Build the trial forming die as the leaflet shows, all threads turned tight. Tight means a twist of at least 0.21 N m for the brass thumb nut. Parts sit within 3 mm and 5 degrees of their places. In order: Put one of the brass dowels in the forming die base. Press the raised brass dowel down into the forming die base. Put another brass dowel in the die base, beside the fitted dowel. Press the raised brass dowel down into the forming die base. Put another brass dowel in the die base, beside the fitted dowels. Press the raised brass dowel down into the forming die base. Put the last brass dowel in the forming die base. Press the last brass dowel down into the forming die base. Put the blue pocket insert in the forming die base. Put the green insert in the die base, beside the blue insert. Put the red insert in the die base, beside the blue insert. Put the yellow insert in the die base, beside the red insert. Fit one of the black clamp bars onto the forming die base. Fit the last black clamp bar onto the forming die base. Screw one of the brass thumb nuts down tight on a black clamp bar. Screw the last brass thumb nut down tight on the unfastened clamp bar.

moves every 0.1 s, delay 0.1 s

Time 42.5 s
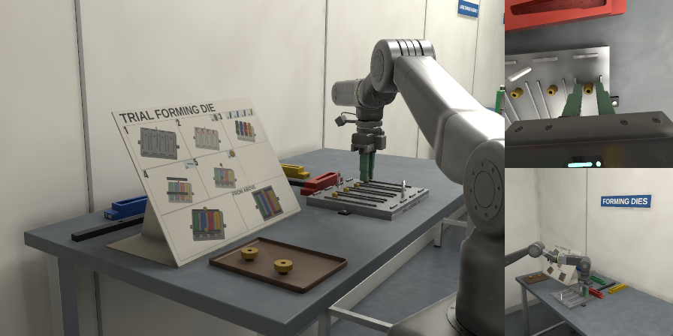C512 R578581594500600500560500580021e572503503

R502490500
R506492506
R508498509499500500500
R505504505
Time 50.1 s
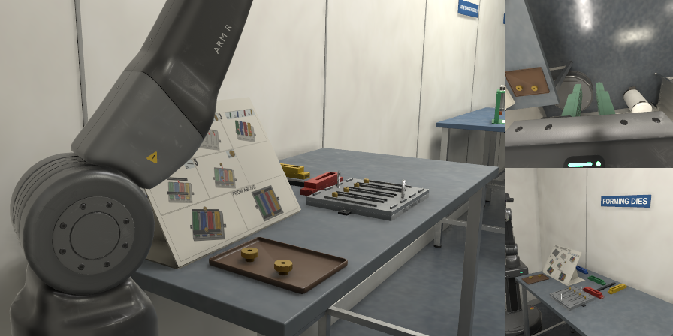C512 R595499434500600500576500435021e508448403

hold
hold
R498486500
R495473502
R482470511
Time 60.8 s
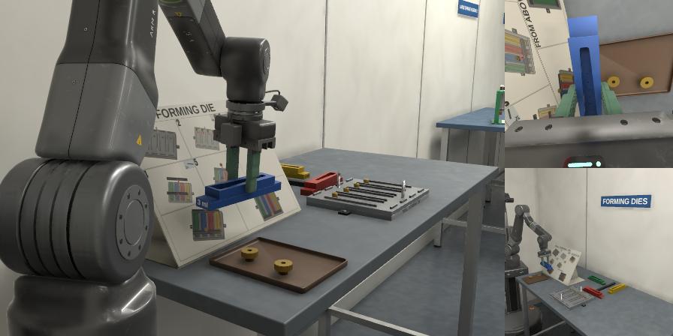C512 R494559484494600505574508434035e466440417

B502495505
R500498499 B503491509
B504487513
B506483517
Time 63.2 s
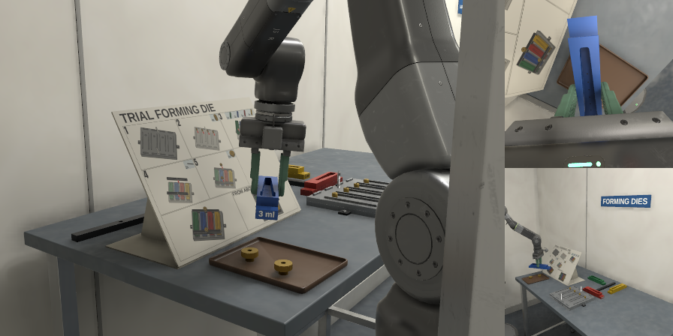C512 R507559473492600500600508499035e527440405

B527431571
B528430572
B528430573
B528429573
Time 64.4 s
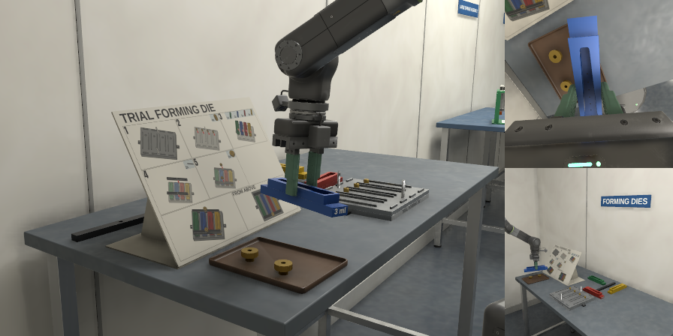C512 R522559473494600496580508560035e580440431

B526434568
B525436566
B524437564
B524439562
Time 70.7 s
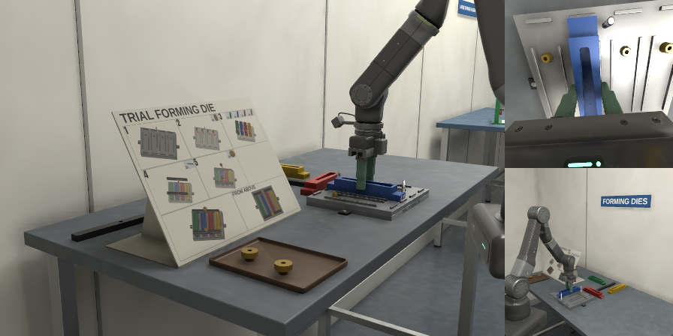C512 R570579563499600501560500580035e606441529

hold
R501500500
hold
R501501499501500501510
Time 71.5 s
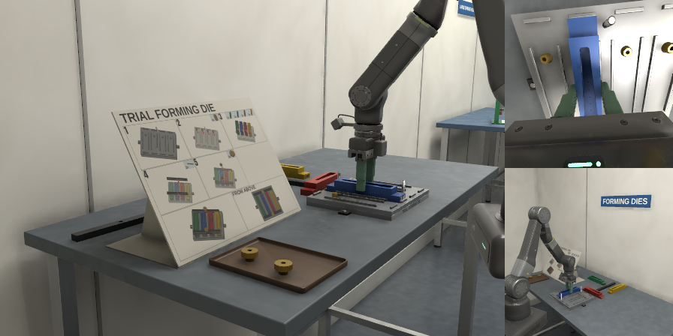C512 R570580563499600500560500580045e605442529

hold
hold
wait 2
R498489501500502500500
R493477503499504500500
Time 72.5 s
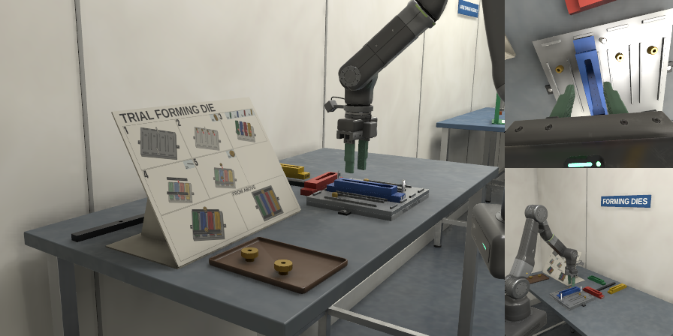C512 R562567566500600499572501569044e610439527

R449476522496528498500
R448480523496529499507
R448484523496530499500
R447487522497530499509
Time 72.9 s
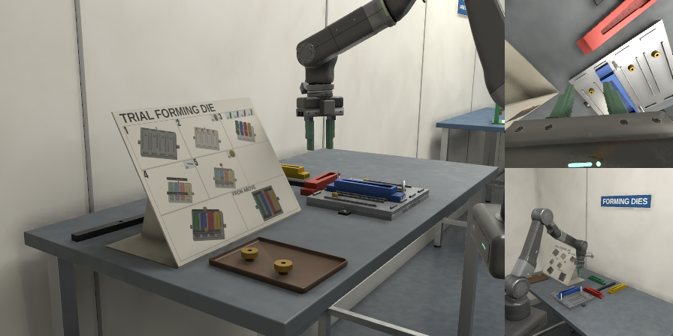C512 R540556576502600494594500535044e600445533

R447490522496529500500
R447493523496529501500
R447497523496529501500
R446502522497529502500
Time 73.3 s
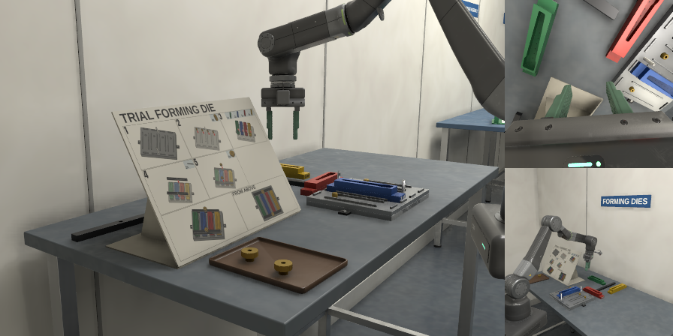C512 R514552588499599487599499485053e582461544

R447510522497529502500
R452517521497527502500
R465527515498519502500
R480534508499511502500
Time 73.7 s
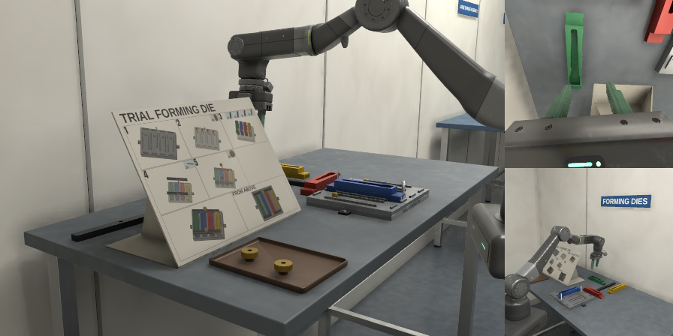C512 R493557597491598484585499448053e569480552

R492531502
R499524500
R501513499
hold
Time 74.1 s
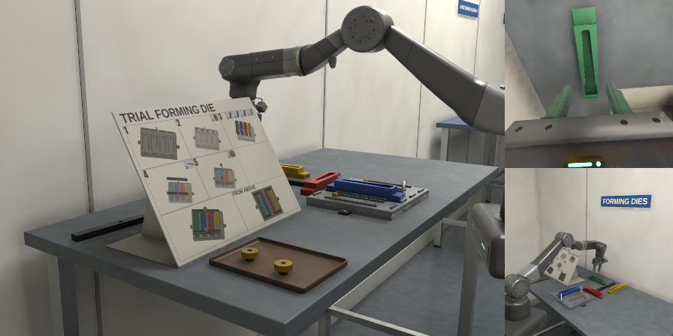C512 R489570598489598484582499442053e566485553

hold
hold
hold
R502505501
R503512502
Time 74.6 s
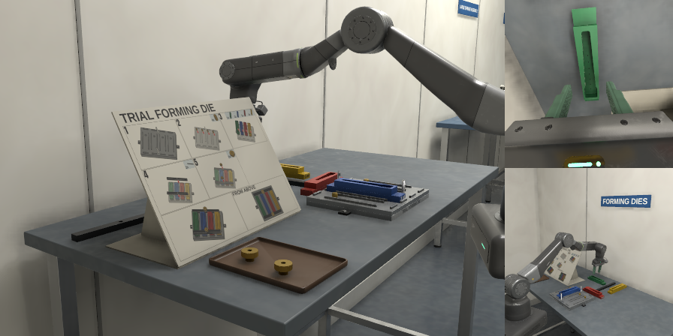C512 R489570599489598484582500443053e566485553

R504519502500501500500
R504522501
R503522500
R501519500
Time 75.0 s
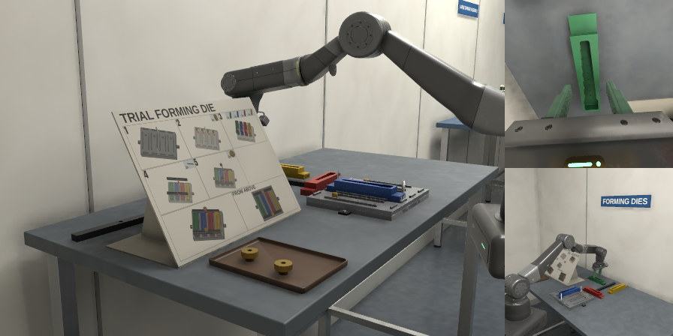C512 R490580600489598484581500442053e565488555

R501514499
R501509499
R500504499
hold
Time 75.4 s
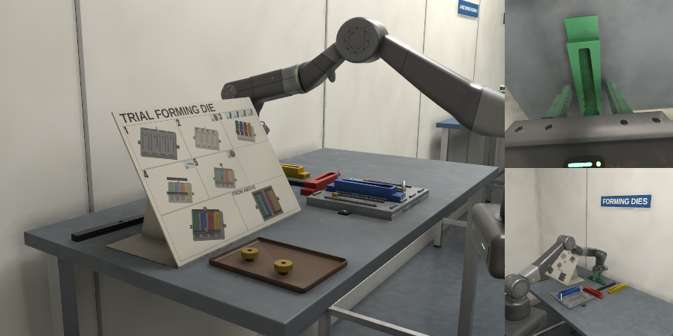C512 R490585600489598484581500442053e564490555

hold
R501498499500500501460
R501498499500500501460
R501499499500500500460
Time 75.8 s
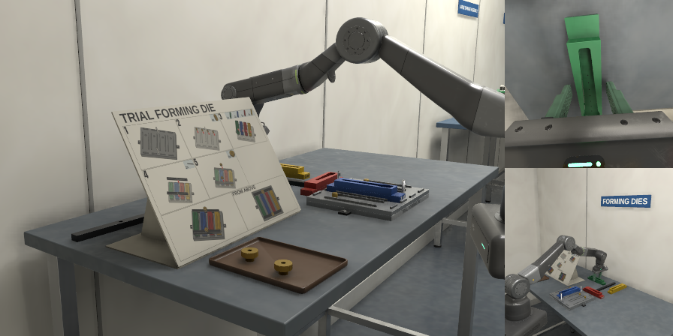C512 R490585600488598484581500442052e564490555

R501499499500500500460
R501499499500500500464
hold
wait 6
R508489499500497500500
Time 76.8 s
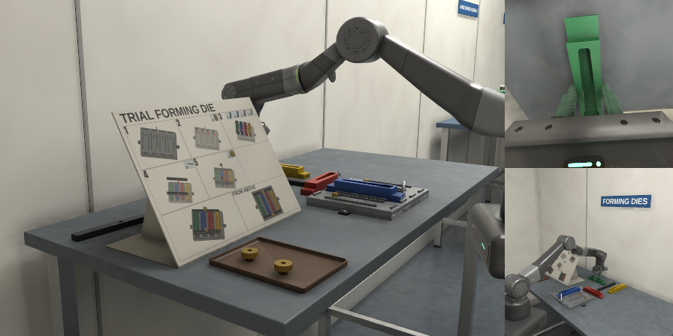C512 R490585600488598484581500442036e564490555

R518479500500493500500
R535471502500487500500
R551470501500480500500
R560473497500475500500
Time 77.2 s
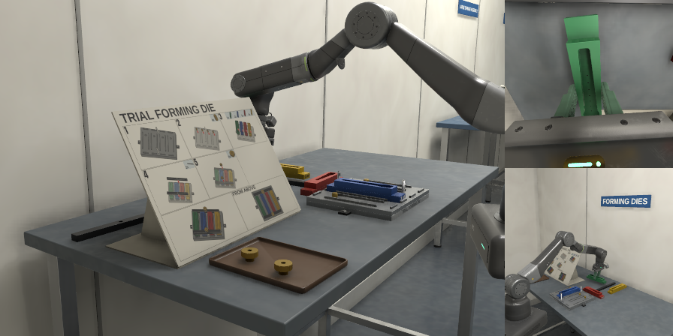C512 R504575600491598482591500458036e572477555

R563477492500472500500
R563482485500470499500
R561484479500468499500
R556487471500468500500
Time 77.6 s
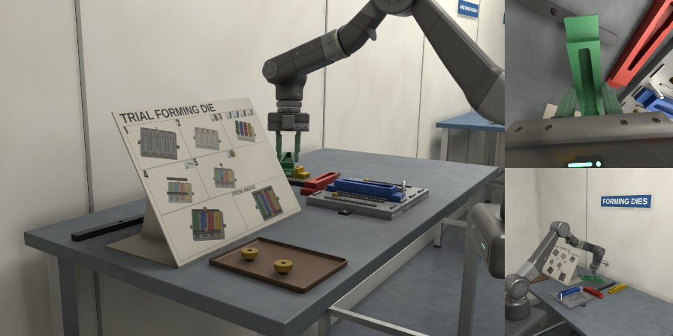C512 R530568594500598480600500501036e586460550

R551489465500468500500
R545492457500468499500
R540494451500469499500
R535498445500469499500
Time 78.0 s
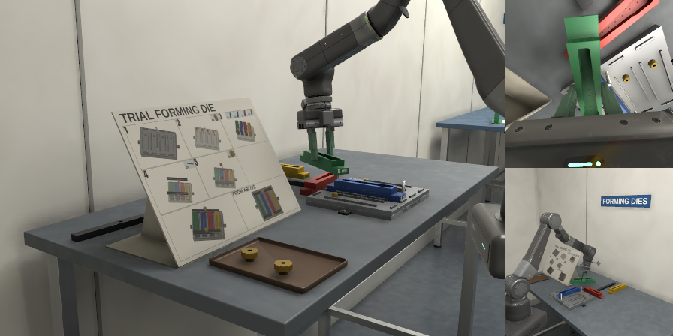C512 R550565577509598483588500547036e598448539

R530502441500470500500
R522508444500474500500
R516514452499480499500
R509519470499488499500
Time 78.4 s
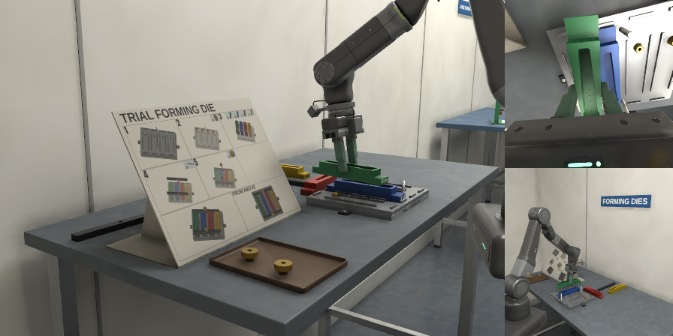C512 R559568556515598487566500575036e602443528

R504519487500495500500
R501512497
hold
hold
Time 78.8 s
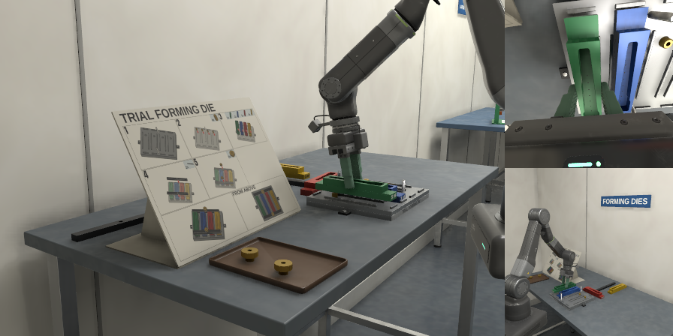C512 R561575550516598488560500580036e599444525

hold
hold
R501498500500499500500
R501499500
R501500499501500501500
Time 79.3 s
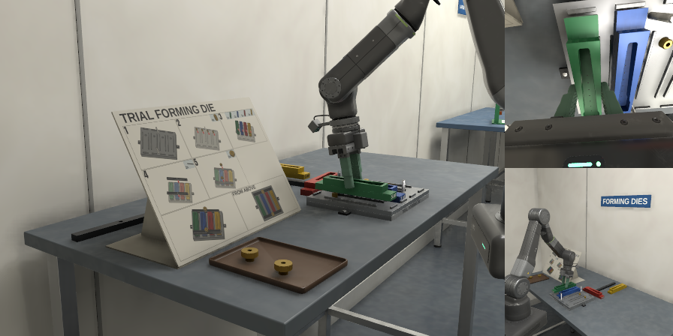C512 R561575551516598488560500580036e599444525

R500502499
R501503499
R501504500
R501504500
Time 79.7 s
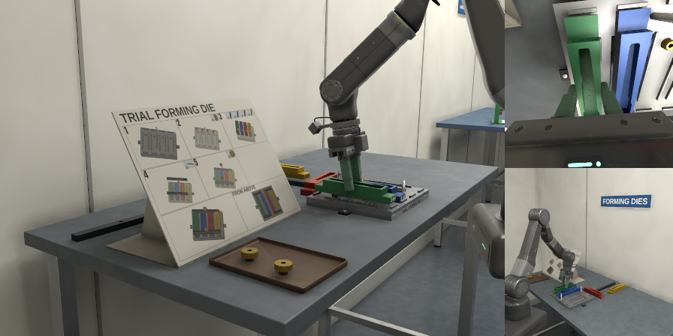C512 R561577550515598489560499580036e598445525

R501504500
R501504500
R501503500
hold
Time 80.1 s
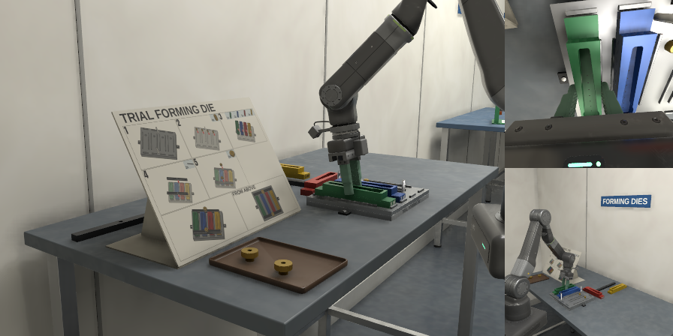C512 R561579551516598489560499580036e596446526

hold
hold
R501500499501500500510
R501500499501500500509
hold
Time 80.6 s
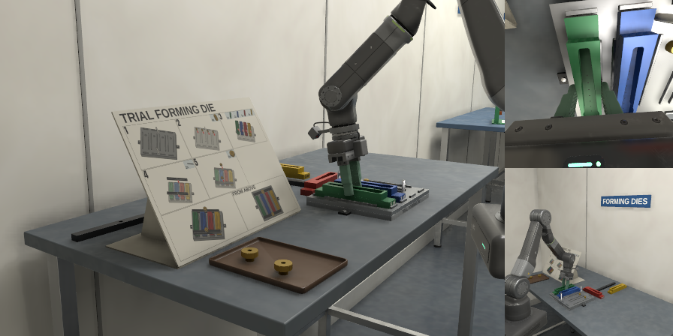C512 R560579551516598489560499580036e595446526

R501499499
hold
hold
hold
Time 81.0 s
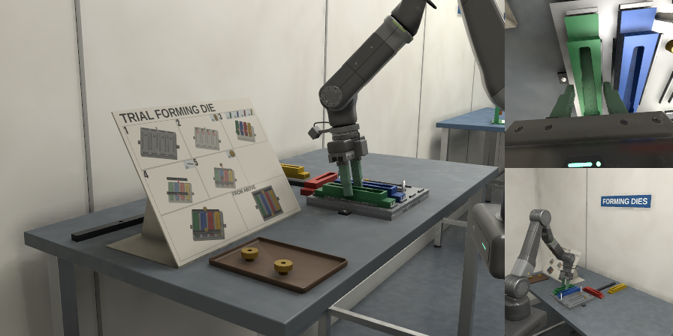C512 R561579550516598490560499580045e595446526

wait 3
R501500501
hold
R501499500
hold
hold
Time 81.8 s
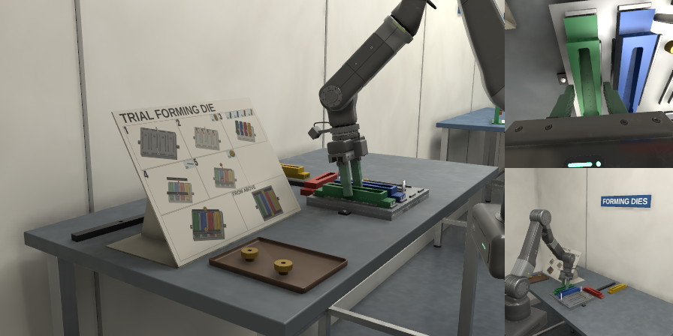C512 R561579551516598490560499580045e595446526

R501489500500499500500
R500479503500497501500
R499475513501488502500
R496477525501479502500
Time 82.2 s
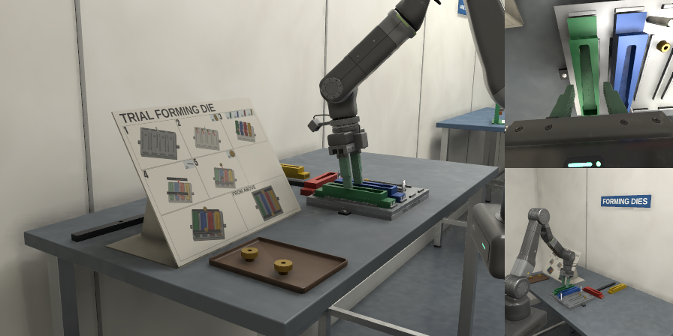C512 R560572553515598491554499584045e601443525

R494482531501473502500
R494487533501471503504
R493491533501471503500
R493493533501471503507
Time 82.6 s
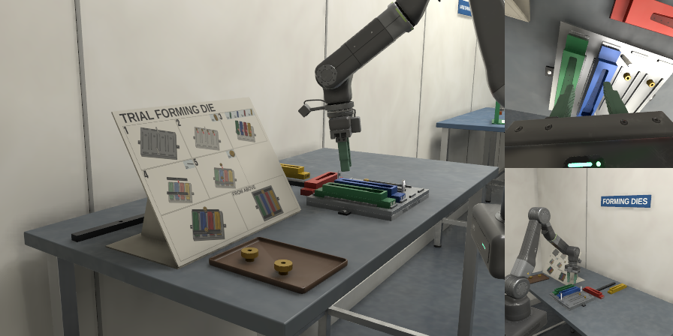C512 R558567565514599497520500598045e602443528

R494496532500471504500
R494497532500471504509
R493497532500470503500
R493498532500470503500
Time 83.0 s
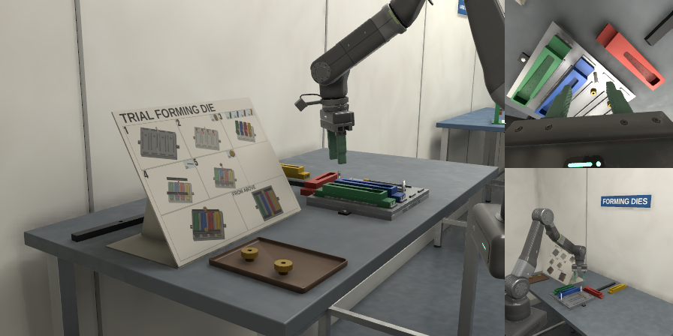C512 R555565580508600502477500597054e602444533

R493500532499471503500
R493502531498471503500
R493504531498471503500
R494506530498472503500
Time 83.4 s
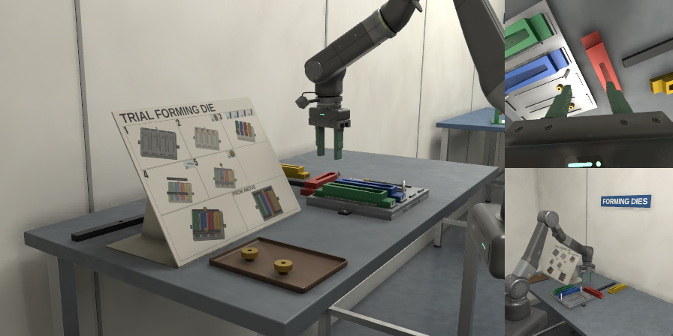C512 R551566594503600502438500578054e600447540

R495509523499477502500
R497511516499484501500
R499507507500492501500
R500502502
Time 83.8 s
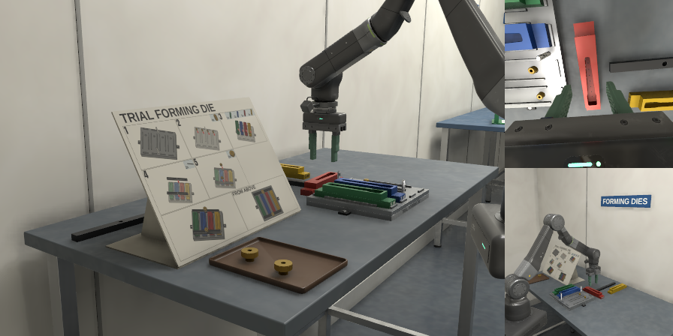C512 R549570603500600500417500556054e596452548

hold
R501499498500500500500
hold
R501500499
R501506499
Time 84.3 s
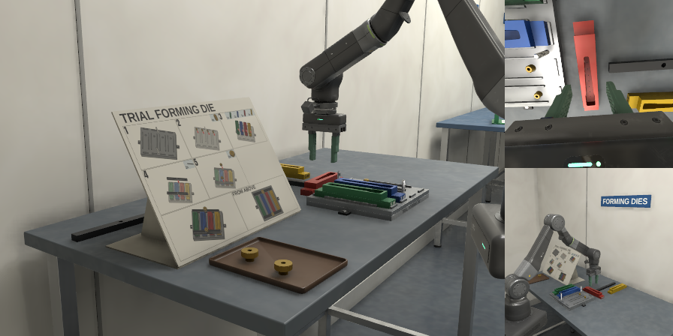C512 R549570603500600500417500555054e596453548

R501513498
R500519497
R500521498
R501522499
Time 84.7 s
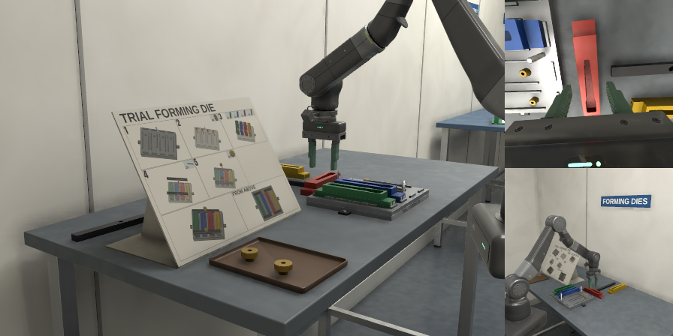C512 R549577603500600500417500556054e594455550

R501520499
R501515499
R501508499
R500503499
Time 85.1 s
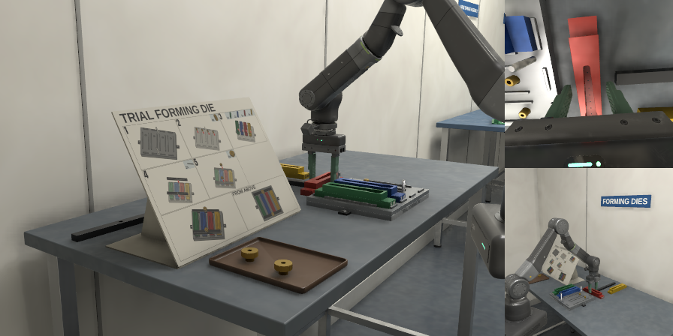C512 R549584603500600500417500556054e590459553

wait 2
R501499499500500500460
R501499499500500500460
R501499499500500500460
hold
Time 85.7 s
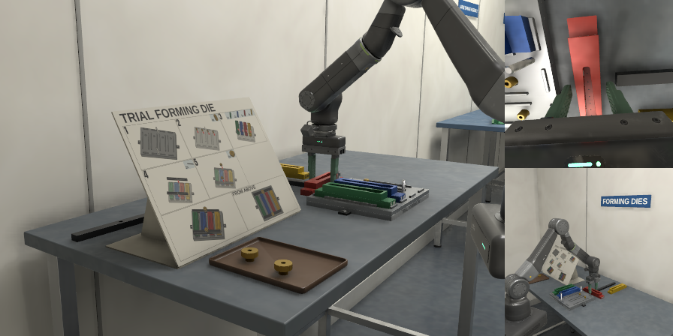C512 R549585603500600500417500556054e590459553

R501499499500500500463
hold
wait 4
R503487497500503500500
R506475494500508500500
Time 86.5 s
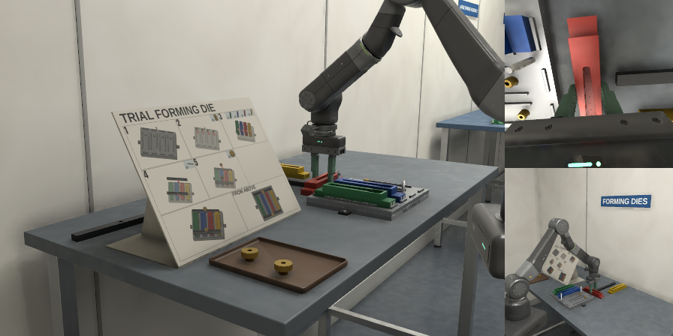C512 R550584602500600500418500557035e591458552

R512467489500517500500
R517466483500526500500
R520471480500531500500
R521478480500531500500
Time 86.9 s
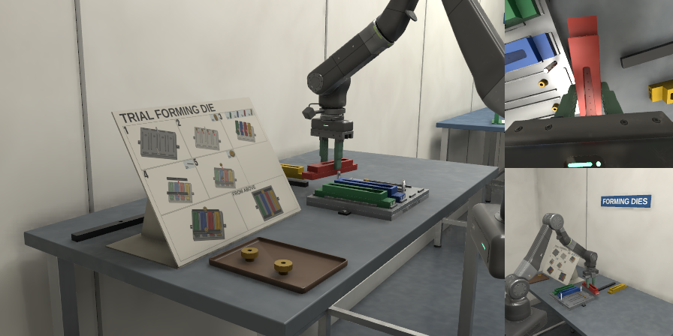C512 R556571596500600500442500582035e600449545

R521484480500531500500
R521487480500532500500
R521489480500532500500
R521490481500531500500
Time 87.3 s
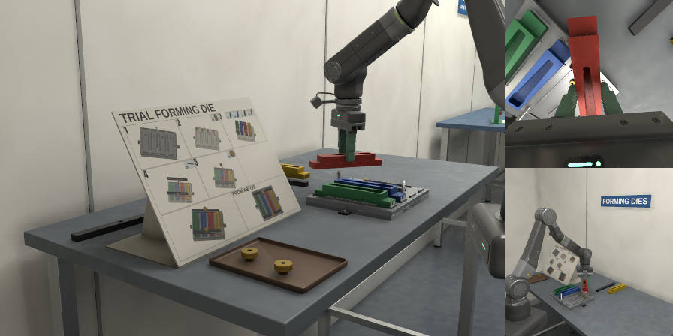C512 R564566589500600500481500598035e606444539

R520492481500531500500
R521495480500532500500
R521497480500532500500
R520500481500530501500
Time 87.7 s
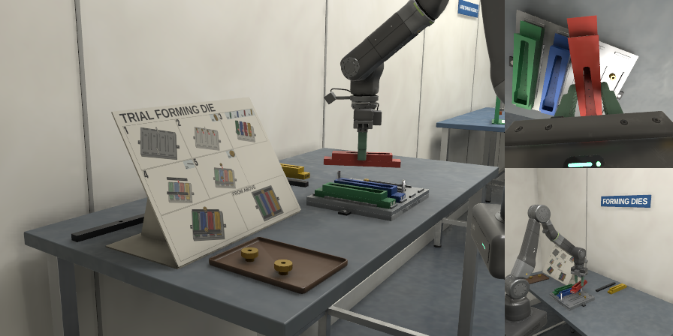C512 R573564580500600500534500594035e616438532

R517510484500526500500
R514519488499520500500
R507523493499511500500
R503521497
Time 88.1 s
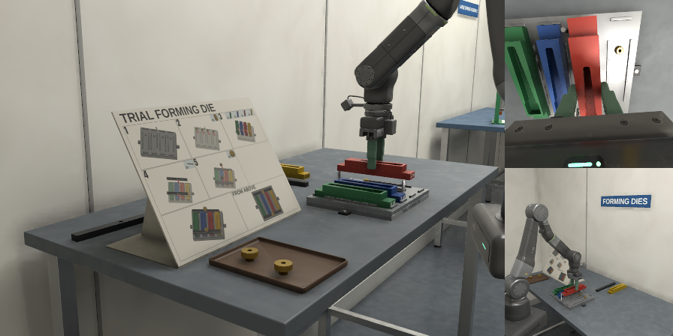C512 R579571575500600500560500580035e614439532

R501512499
hold
R501498499
hold
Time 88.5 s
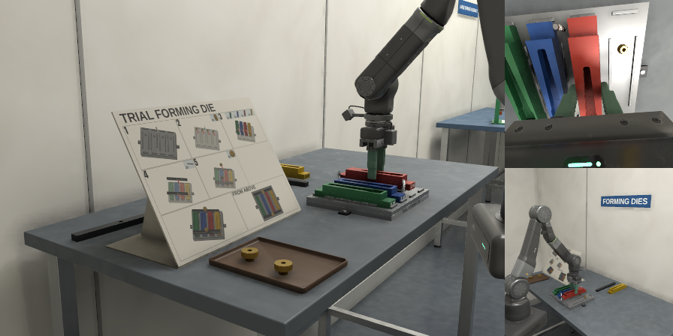C512 R579575575500600500560500580035e612440534

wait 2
R500499500
R500501500
R500503499
R500504499501500500500
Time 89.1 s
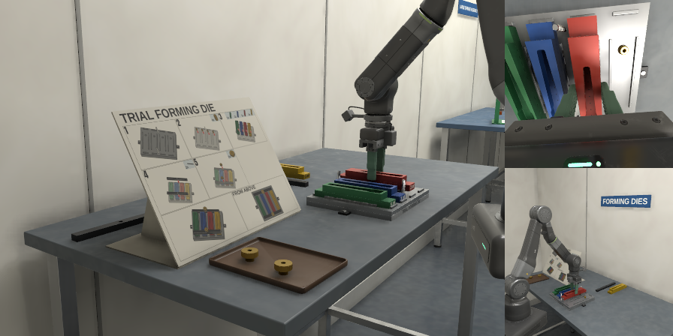C512 R579576575500600500560500580035e611440534

R501504499
R501505499
R501505499
R500504499
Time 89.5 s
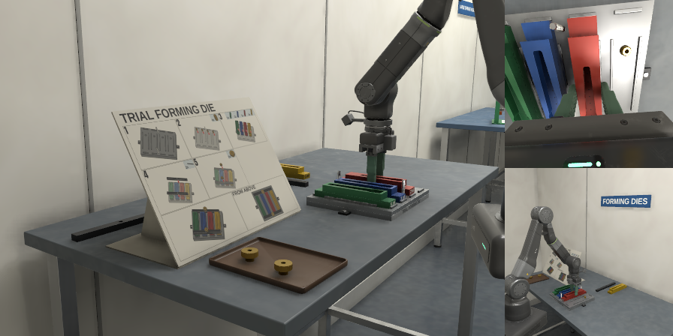C512 R579579575501600500560500580036e609442536

R501503499
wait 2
R501500499499500499510
R501500499499500499509
hold
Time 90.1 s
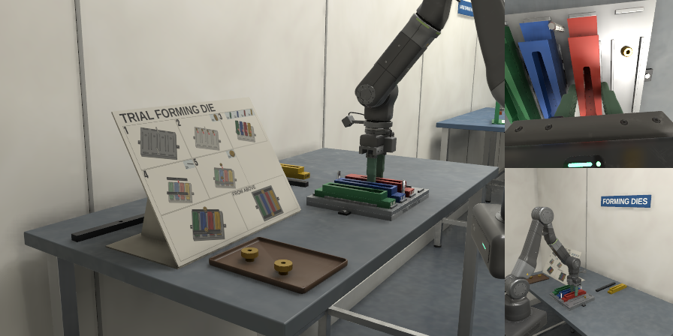C512 R579579575499600501560500580035e608442536

hold
hold
R500499500500500500500
hold
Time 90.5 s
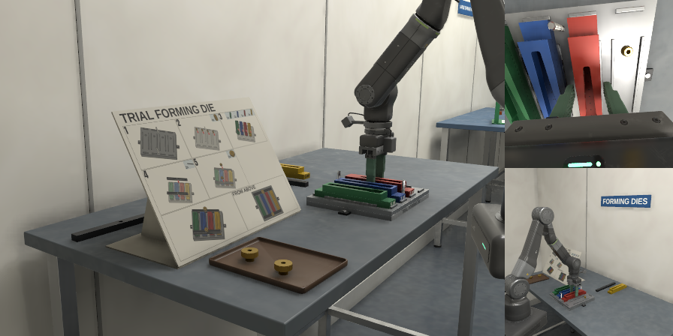C512 R579580575500600500560500580044e608442536

R501499499
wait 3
R500489501
R497478504
R487475516
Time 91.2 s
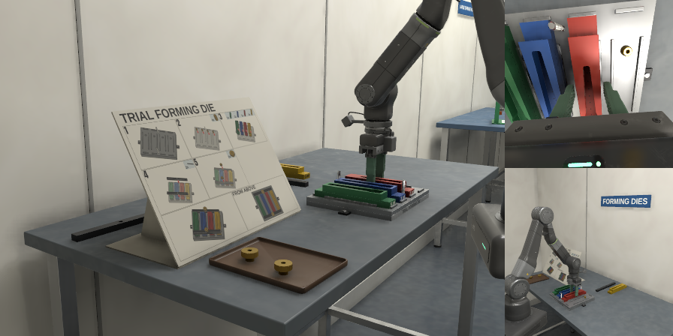C512 R578577575500600500560500580044e611440534

R476478530
R468483541
R464487545500500500505
R462490547
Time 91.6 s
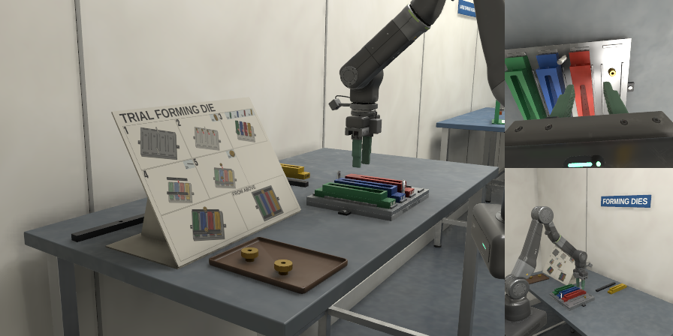C512 R568568589500600500560500580044e607444540

R462493547500500500508
R462495548
R462496548
R463497547
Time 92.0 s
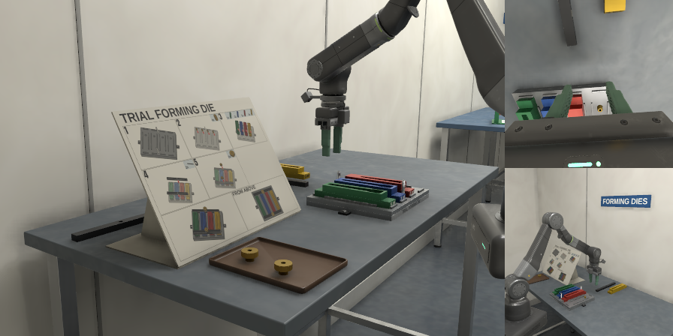C512 R553565607500600499560500580052e599451549

R463498547
R462500547
R462502547
R465504544
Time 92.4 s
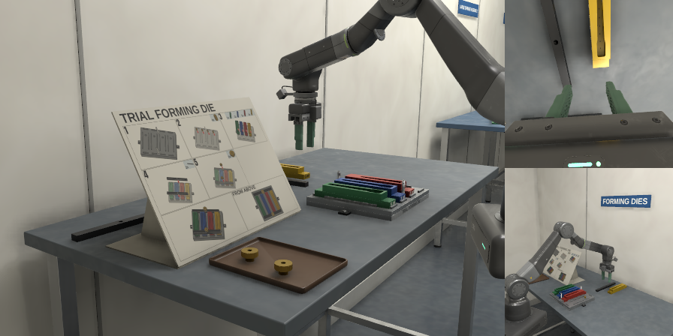C512 R535565631501600499560500580052e585472566

R469506538501499501500
R478509527
R486509516
R494505507
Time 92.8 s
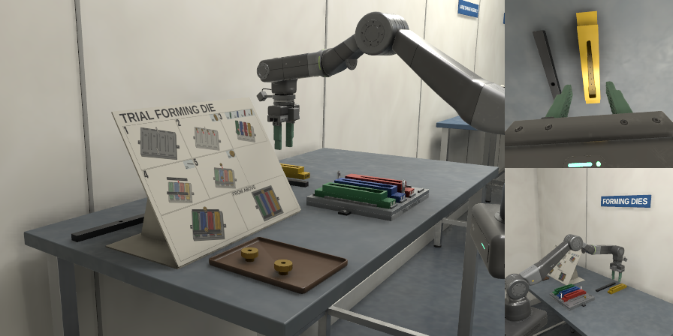C512 R523569646500600499559500581052e577490575

hold
hold
hold
hold
